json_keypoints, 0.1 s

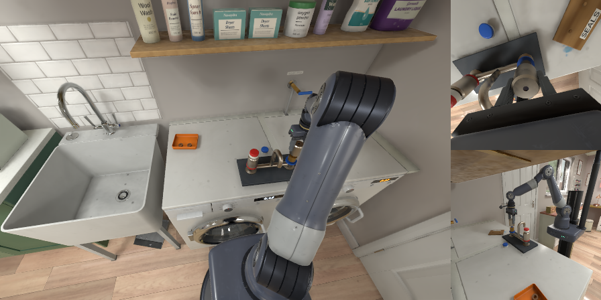R 474 -267 161, 0 0 -100, -4 -100 0, 47. Camera 19 139 722, 66 -11 -75, -17 -99 0
{"arm": {"points": [473.8, -266.5, 280.7, 475.2, -233.1, 160.6, 472.3, -300.5, 160.8]}}

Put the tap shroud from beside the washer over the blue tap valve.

{"arm": {"points": [473.5, -266.4, 256.9, 474.9, -238.8, 136.8, 472.5, -294.7, 137.0]}}
